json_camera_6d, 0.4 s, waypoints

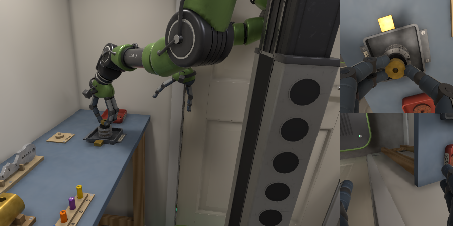R 11 -48 892, -38 85 36, -92 -39 -5, 126, tips 0 -75 146, 12 74 147, -12 74 147. L -236 24 791, -3 94 34, -89 -18 41, 20, tips 0 20 144, 12 -18 146, -12 -17 146. Base. Camera 385, 4 -93 -36
{"right": {"position": [0.011, -0.048, 0.892], "rotation": [-0.097, 0.352, -0.931, -0.918, -0.393, -0.053], "gripper": 0.126, "thumb": [0.000, -0.075, 0.146], "index": [0.012, 0.074, 0.147], "middle": [-0.012, 0.074, 0.147]}, "left": {"position": [-0.236, 0.024, 0.791], "rotation": [-0.451, 0.294, -0.843, -0.892, -0.182, 0.414], "gripper": 0.020, "thumb": [0.000, 0.020, 0.144], "index": [0.012, -0.018, 0.146], "middle": [-0.012, -0.017, 0.146]}, "base": [0.000, 0.000, 0.000]}

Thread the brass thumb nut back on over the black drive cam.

{"right": {"position": [0.011, -0.048, 0.892], "rotation": [-0.097, 0.352, -0.931, -0.918, -0.394, -0.053], "gripper": 0.126, "thumb": [0.000, -0.075, 0.146], "index": [0.012, 0.074, 0.147], "middle": [-0.012, 0.074, 0.147]}, "left": {"position": [-0.237, 0.023, 0.791], "rotation": [-0.555, 0.272, -0.786, -0.831, -0.236, 0.504], "gripper": 0.005, "thumb": [0.000, 0.004, 0.139], "index": [0.012, -0.006, 0.142], "middle": [-0.012, -0.006, 0.142]}, "base": [0.000, 0.000, 0.000]}
